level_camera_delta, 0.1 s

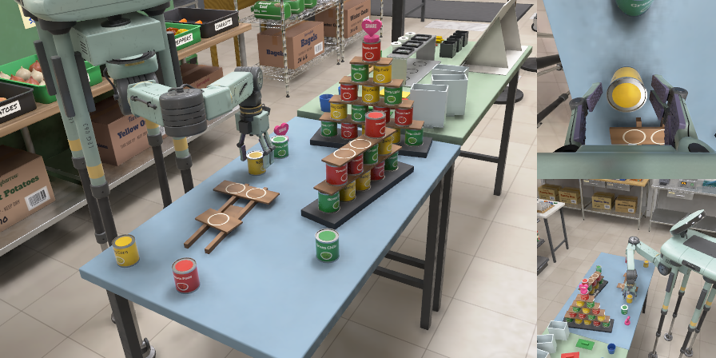R -95 725 1442, 0 100 0, 85 0 -53, 76. Base. Camera 769, -4 48 87, 100 8 0

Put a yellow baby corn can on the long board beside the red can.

R500500500500500500460 B500500500
